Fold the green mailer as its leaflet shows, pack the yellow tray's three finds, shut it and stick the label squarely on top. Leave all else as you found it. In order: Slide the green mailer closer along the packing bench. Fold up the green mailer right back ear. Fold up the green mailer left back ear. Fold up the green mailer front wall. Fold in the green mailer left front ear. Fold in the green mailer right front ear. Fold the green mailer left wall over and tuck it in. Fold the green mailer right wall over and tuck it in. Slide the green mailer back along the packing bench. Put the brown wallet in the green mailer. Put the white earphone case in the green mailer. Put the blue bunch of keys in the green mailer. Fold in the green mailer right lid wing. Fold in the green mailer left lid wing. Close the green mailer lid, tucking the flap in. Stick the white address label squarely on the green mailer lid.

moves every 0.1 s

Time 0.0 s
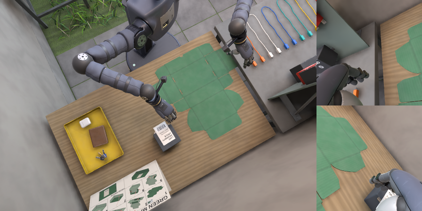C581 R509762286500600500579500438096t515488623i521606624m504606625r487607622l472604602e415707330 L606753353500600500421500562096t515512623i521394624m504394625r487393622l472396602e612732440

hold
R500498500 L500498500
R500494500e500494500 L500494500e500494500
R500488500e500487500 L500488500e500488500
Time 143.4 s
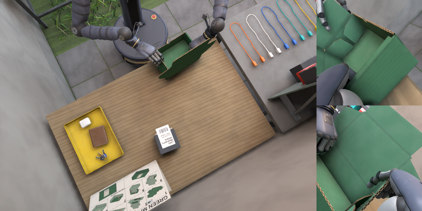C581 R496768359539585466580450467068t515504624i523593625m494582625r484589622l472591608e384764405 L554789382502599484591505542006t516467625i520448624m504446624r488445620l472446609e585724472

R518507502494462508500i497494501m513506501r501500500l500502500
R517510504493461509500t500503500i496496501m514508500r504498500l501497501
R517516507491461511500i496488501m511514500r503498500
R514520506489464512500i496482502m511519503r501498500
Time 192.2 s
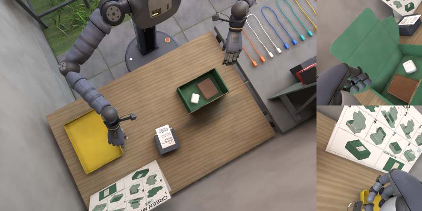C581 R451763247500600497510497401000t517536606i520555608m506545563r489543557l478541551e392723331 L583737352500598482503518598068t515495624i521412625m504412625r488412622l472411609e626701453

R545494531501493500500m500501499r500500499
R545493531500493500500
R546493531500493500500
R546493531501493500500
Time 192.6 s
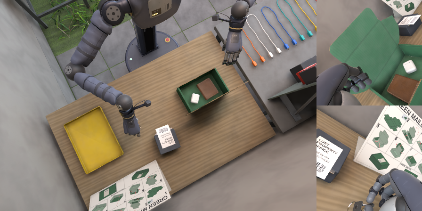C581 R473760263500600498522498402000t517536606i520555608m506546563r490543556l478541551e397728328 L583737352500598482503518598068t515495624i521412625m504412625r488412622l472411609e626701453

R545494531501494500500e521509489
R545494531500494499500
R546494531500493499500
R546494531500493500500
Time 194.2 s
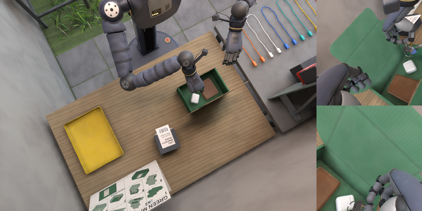C581 R550752316501600499559498420000t518536606i520555608m506546563r490543556l478541551e461739318 L583737352500598482503518598068t515495624i521412625m504412625r488412622l472411609e626701453

R544503531500489499500e535489504
R541504528500489499500e529486502
R525503517500493499500e517491501
hold
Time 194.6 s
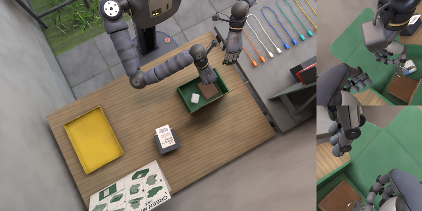C581 R564754326501600498569498428000t518536606i520555608m506546563r490543556l478541551e474735320 L584738352500598482502518598068t515495624i521412625m504412625r488412622l472411609e626701453

R499500500
hold
R499500500500500500500
hold
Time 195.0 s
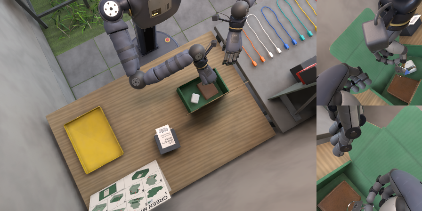C581 R563754326502600499569498428000t518536606i520555608m506546563r490543556l478541551e474735320 L583737352500598482503518598068t515495624i521412625m504412625r488412622l472411609e626701453

R506516490
R515543472
R517559465
R512557474
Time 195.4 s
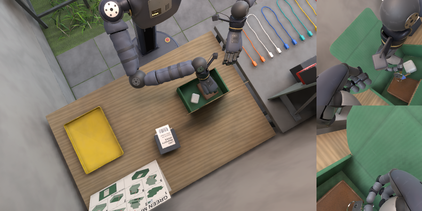C581 R569772316501600499569499428000t518536606i520555608m506546563r490543556l478541551e473739322 L583737352500598482502518598068t515495624i521412625m504412625r488412622l472411609e626701454

R507547487e497514508
R502538496
R500527500
R499517501
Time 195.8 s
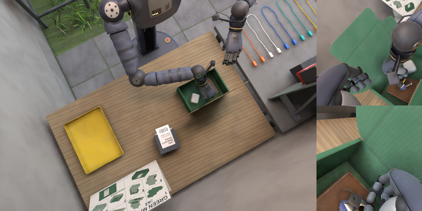C581 R570786314501600499569498428000t518536606i520555608m506546563r490543556l478541551e472745325 L583737352500598482503518598068t515495624i521412625m504412625r488412622l472411609e626701454

R500508500t501504498i500496498
Rt499500500i500499500
Rt500498500i500502500
Rt500497500i500503500
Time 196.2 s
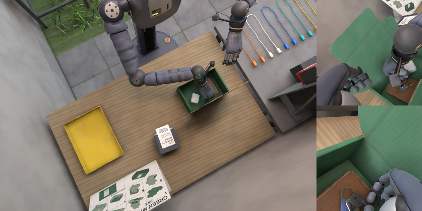C581 R570787314502600499569498428000t518535606i520556608m506546563r490543556l478541551e471746325 L583737352500598482503518598068t515495624i521412625m504412625r488412622l472411609e626701454

Rt500495500i499507500m500500501r500500501l500500501
Rt500492501i499511500m500499505r500499502
Rt499493501i498509499m500499506r500498506l501498505
Rm500500506r500499504l500499503
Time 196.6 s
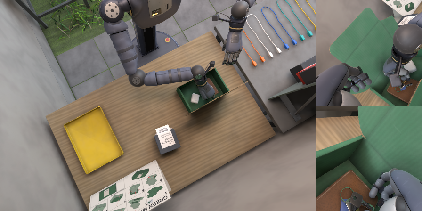C581 R570787314502600499569498428013t517527607i518567608m506545568r490541561l478540555e471746325 L583737352500598482503518598068t515495624i521412625m504412625r488412622l472411609e626701454

Rt500498499i499501500m500500506l501498504
Rm500499505r500500502l501498503
Rl501499503
Rr500500502
Rm500500501r500500502
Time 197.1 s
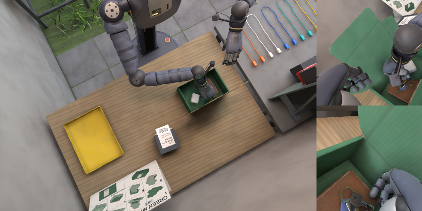C581 R570787314502600499569498428014t517526606i517567608m506544574r490541564l479539559e471746325 L583737352500598482503518598068t515495624i521412625m504412625r488412622l472411609e626701454

Rr500500502l500501501
hold
R500490500r500499501l500500501
R500474500
R499460503
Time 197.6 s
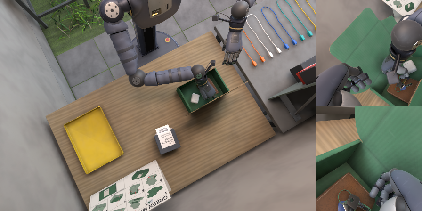C581 R570782314502600499569498428014t517526606i517567608m506544574r490540566l478539560e472744324 L583737352500598482503518598068t515495624i521412625m504412625r488412622l472411609e626701454

R496455508e503482490
R490448519e503481489
R482438533e504480490
R482448533
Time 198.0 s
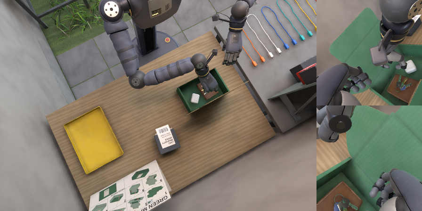C581 R566760322502600498569497428014t517526606i517567608m506544574r490540566l478539560e473737320 L583738352500598482503518598068t515495624i521412625m504412625r488412622l472411609e626701454

R490473518
R497494504
hold
hold
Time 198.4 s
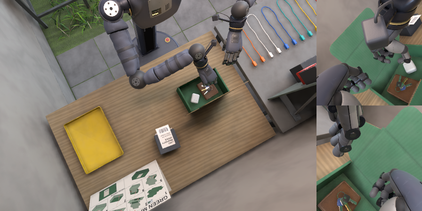C581 R563753326502600498569498428014t517526606i517567608m506544574r490540566l478539560e474735320 L583737352500598482503518598068t515495624i521412625m504412625r488412622l472411609e626701454

hold
hold
Rt500498504i499504506m500500504r500500501
Rt500488514i499516515m499503521r500499514l501499504
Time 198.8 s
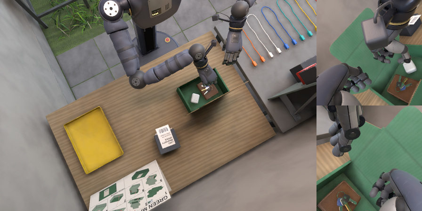C581 R563753326502600499569498428015t517526607i517569610m506544575r490540566l478539560e474735320 L583737352500598482503518598068t515495624i521412625m504412625r488412622l472411609e626701454

R500500500t502477518i501529516m498524542r498511539l501501526
Rt501470512i503531508m498555543r497545552l497524546
Rt498475503i505519501m499551526r497560538l492560537
Rt496486498m500535507r500548514l492561514
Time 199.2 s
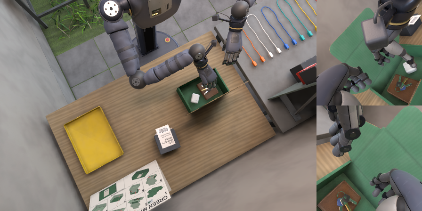C581 R563753326502600499569498428088t518494625i519604625m504591625r487579622l475565608e474735320 L583737352500598482503518598068t515495624i521412625m504412625r488412622l472411609e626701454

Rt497494498i502502500m500516500r501526500l497534497
Rr500512498l500511495
Rr500506499l500506497
Rt500499500
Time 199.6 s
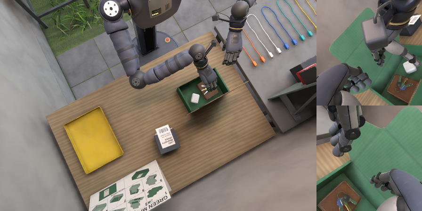C581 R563753326502600499569498428096t515488623i521606624m504606625r487606622l472602604e474735320 L583737352500598482503518598068t515495624i521412625m504412625r488412622l472411609e626701454

Rl500502499
Rl501500500
R496498499499499500500t500510502i500492502m500496500r500496500l501497502 Lt500496500i500505500m500504500r500503500l500503500
R478490494498496499500t500517502i500483502m500488500r500488500l500492504 Lt500488500i500513500m500512500r500511500l500511500
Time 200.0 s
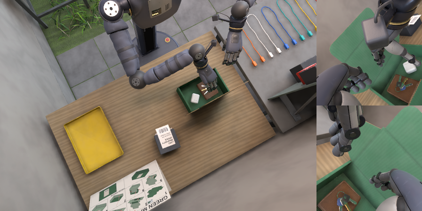C581 R563753326502600498569498428096t515488623i521606624m504606625r487607622l472604602e473735319 L583737352500598482503518598068t515494624i521412625m504412625r488412622l473411609e626701454

R457481487498494497500i500485501m500488500l500492504 Lt500488500i500513500m500512500r500511500
R444480483498493497500t500510500i500490500m500488500r500489500l500493503 Lt500489500i500512500m500512500r500512500l500506499
R440483483498493497500t500509499i500491499m500488500r500489500l500494503 Lt500490500i500505500m500505500l500508499
R441485483498494497500t500510500i500490500m500488500r500489500l500488502e432494494 Lt500496500i500505500m500505500r500506500l500504500
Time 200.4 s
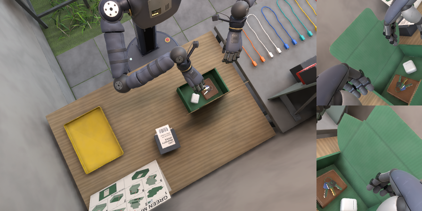C581 R542746319506600495576492435065t515507625i521586626m504589625r488590622l472593608e451734314 L583737352500598482503518598037t515479625i521428625m504427625r488427622l473424609e626701454

R442487483498494498500t500511500i500489500m500488500r500489500l500483502e429490499 Lt500497500m500504500r500504500l500504500
R442487483498494498500t500510500i500488500m500488500r500488500l500487500 Lt500498500i500502500m500502500l500502500
R440488483498493498500t500509500i500494500m500488500r500488500l500489500 Lt501490498i500505499m500503499
R440488482498493497500t500508500i500494500m500495500r500495500l500495500 Lt500497499i500501500m500501500
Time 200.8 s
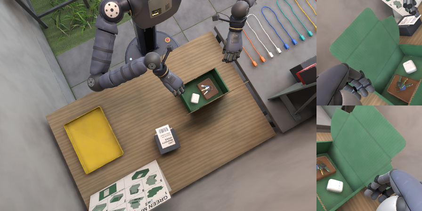C581 R521741313510599493580487442040t515519625i521573626m504575626r488577622l472577609e420729316 L584738352500598482503518598030t515476625i521431625m504430625r488430622l473428609e626701454

R445489484498493497500t500503500m500496500r500494500l501496500 Lt500501500i500499500
R466493490498495498500i500498500
R488498497t500505499i500496499m500496499l500499500
Rt500502500i500499500m500499500
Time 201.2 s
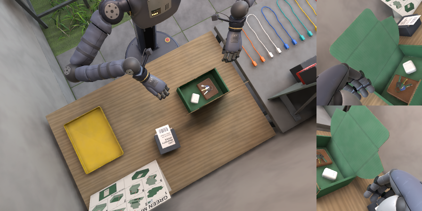C581 R502737308515598490584482449029t515524624i521568625m504569625r488569622l473571609e399723325 L583737352500598482503518598028t515475624i521431625m504431625r488431622l473429609e626701454

R502500499
Rt500499500
hold
R499500500
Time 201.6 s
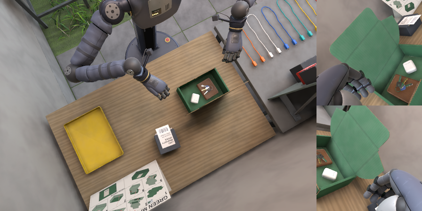C581 R502737307515598491584483449028t515525624i521568626m504568625r488569622l472571609e399723325 L583737352500598482503518598029t515475624i521431625m504431625r488431622l473429609e626701454

L499499500
R500500499
hold
hold
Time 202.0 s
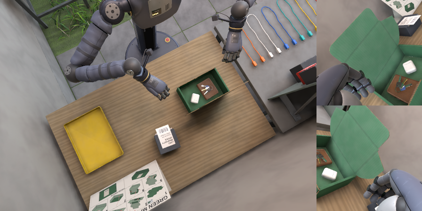C581 R502737307514599491584483449028t515525624i521568626m504568625r488569622l472571609e399723325 L583737352500598482503518598029t515475624i521431625m504431625r488431622l473429609e626701453

hold
B495500500
B483500500
B470500499
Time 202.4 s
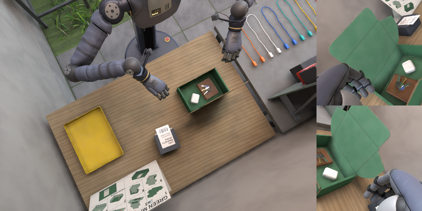C581 R502738308514599491584483449028t515525624i521568626m504568625r488569622l472571609e398722327 L582738353500598483502518598029t515475624i521431625m504431625r488431622l473429609e625701456

B463500499
B468500499
L500500501 B483500499
hold
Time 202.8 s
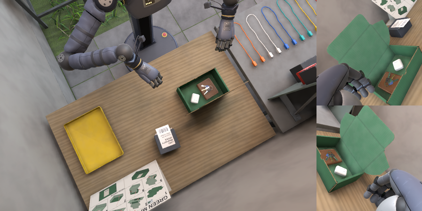C581 R494736322515598490584482449028t515525624i521568626m504568625r488569622l472571609e392722338 L575736367500598481503519598029t515475624i521431625m504431625r488431622l473429609e619701466

hold
hold
hold
hold
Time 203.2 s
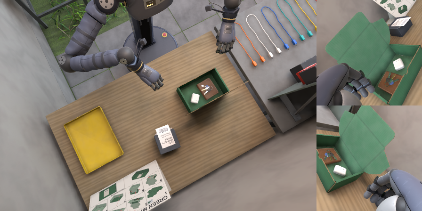C581 R495737320514599491584483449028t515525624i521568626m504568625r488569622l472571609e392723338 L576737365500598482503518598029t515475624i521431625m504431625r488431622l473429609e619701466

hold
hold
R514500477505508492500 L491514483501494500500
R526497458510515484500 L479526470501488500500
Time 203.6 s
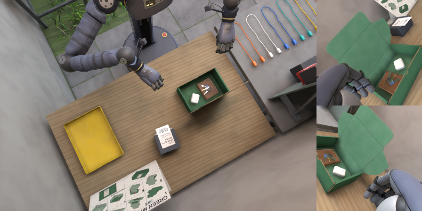C581 R497737317518598492581480445028t515525624i521568626m504568625r488569622l472571609e393724337 L575739363500598482500518598029t515475624i521431625m504431625r488431622l473429609e620702462

R531498447512518480500 L474533462502486501500
R532500445512519479500 L475533461502486501500
R532499447512519479500 L475533463501486500500
R532497450511519480500 L476532466501487500500t500498500i500503500m500503500r500503500l499503500e480521442
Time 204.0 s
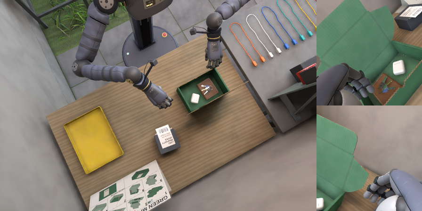C581 R510736298542591501560473424028t515525624i521568626m504568625r488569622l472571609e405733334 L565751349502599485482515597029t515475624i521431625m504431625r488431622l473429609e616711435

R533499451511519480500 L479533471501488500500t500496500i500501500m500501500e479519452
R534503453511519481500i500499500m500499500r500498500l500497500 L484535476500490500500t500498500i500502500m500502500l500502500
R533513468508514486500t500505499i500496499m500498499 L489535484500494500500t500495499i500502500m500502500
R531521485504508491500t500502500i500498500m500498500 L495534492500497500500t501489497i500506499m500504499
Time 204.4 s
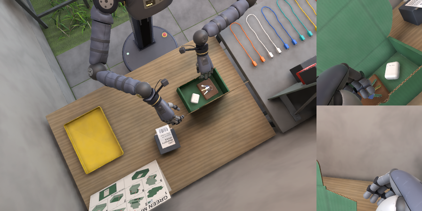C581 R526737277566575501529476407026t515526624i521567625m504568625r488567622l472569609e422741333 L557768336504599487466513593023t515471624i521434625m504434625r488433622l473431609e608720419

R528527499501504496500t500504499i500497499 L498534498t500501500i500500501m500501500
R524527505t500501500i500498500m500497500r500496500l500496500 L499532500t500501501i500502500m500504500r500505500l500504500
R515517505t500503501i500496500m500495500r500494500l500495500 L499520500t499502502i500503501m500504501r500506500l500505500e497508500
Rt500502501m500495500r500494500l500495500 L500507500t500498501i500505500m500505500r500506499l500505500
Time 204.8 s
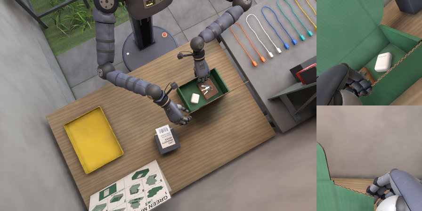C581 R536747277569573499525476406019t515529624i521563625m504564625r488563622l472565609e430748336 L556780336504599487465513593016t515469624i521437625m504438625r488438622l473435609e606726419

Rt500503500i500496500m500495500r500494500l501494500 Lt500496500i500505500m500505500r500506499l500505500
Rt500505500i500495500m500495500r500494500l501495500 Lt500495500i500506500m500506500r500505500l500505500
Rt500505500m500495500r500494500l500495500 Lt500495500i500506500m500505500r500504500l500505500
Rt500504500i500495500m500495500r500494499l500495500 Lt500496500i500506500m500506500r500505500l500505500
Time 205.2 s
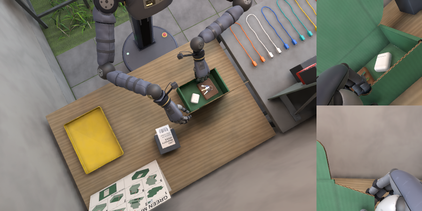C581 R536747278569573499525475406008t515534625i521558625m504557625r488556622l473559609e430748336 L556780335504599487465514593004t515464624i521444626m504445626r488444622l473441609e606726419

Rt500505500i500495500m500495500r500495499l500495500 Lt500495500i500506500m500505500r500505500l500505500
Rt500505500i500495500m500495500r500497500l500496500 Lt500497500i500502499l500505500
Rt500502500i500496500m500498500r500498500l500497500 Lt501489496i499507497m500502498r500506500l500507500
R500500500t501512496i499495498m500497498r500497500l500497500 Lt502478490i499513494m501505496
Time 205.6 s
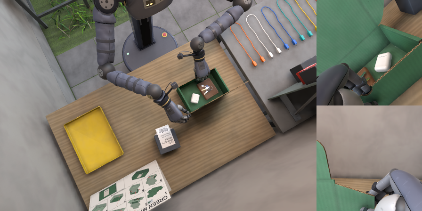C581 R536747277569573499525475406001t515537625i521553626m504553626r488551622l472553609e430748336 L557780335505599487465514593000t515461625i521446626m504448626r487450622l472448610e606726419

Rt502523490i499489495m500494496r500498500 Lt504470485i498518492m501508495r501505498
Rt503530485i499486492m501492495 L500500500t503472486r501506497
Rt503528486i499485492 L500505500t502472486i495518492m500508496
Rt503527487i498483492m501489495r500498500l500498500 L499511501t499471486i491518492m500506497r501503498
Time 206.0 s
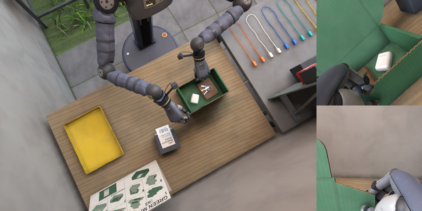C581 R536747277568573499525476406000t516541623i523553625m505554625r488549622l472551609e430748336 L557781335505599487465514593000t519461624i527448626m504450624r487452621l473451609e606726419

L499511501r501503498
hold
hold
hold
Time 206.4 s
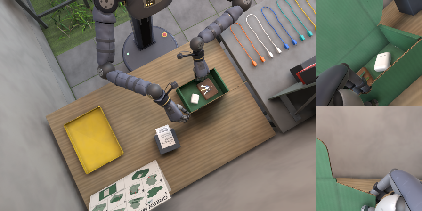C581 R536747278569573499525475406000t515541623i518553625m505553626r487548622l472549609e430748336 L556781335504599486465515593000t517459624i521447626m504449625r487451622l472451609e606727419

hold
hold
R500500497
R501500497 Lt500473487i498519491
hold
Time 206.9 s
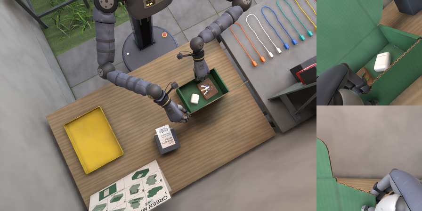C581 R536747278569573499525475406000t515541624i518553625m505553626r487548622l472549609e430748336 L556781335504599486466515593000t517459624i522447626m504449625r487451621l472451609e606727419

hold
R500500498
hold
R498499501503504501500 L500511500
R494498505508510502500 L499511499502498500500
R492497510513515503500i501482492m500489494r501495498e507500499 L498512499t502472486i497518492m501507496
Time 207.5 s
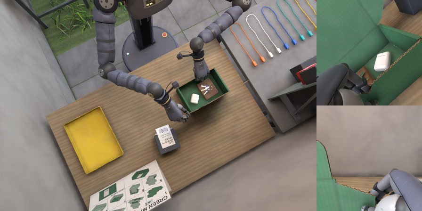C581 R535746279567574498519480404000t515541624i518553625m505553626r487549622l472549609e431748336 L556781335505599486465515592000t517459624i522447626m504449625r487451621l472451609e605727418

R493498513516518503500 Lr501504498l501501499
R496499515518519502500t504527487i499485493 L499512500501500500500
R500500517520520500500i496489495r502493496
R503500517520521497500
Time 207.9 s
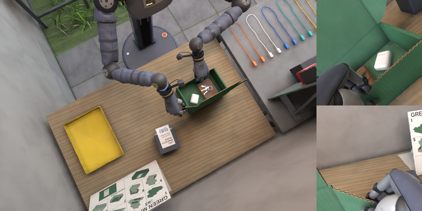C581 R533746286565576499492505400000t514539624i518551624m503553625r487550623l472549609e438749336 L556781335505599486464515592000t517460624i525448626m504449624r487451621l473451609e605727418

R505500516519521494500t505529486i502486494m501491495
R508500517515517495500t502516494i500493497m501496498r501496498
R513500518507510498500t499501500i498500500m500500501r500500501
R519502519501504500500t499499500i498501500m500501500r500501500l500502500
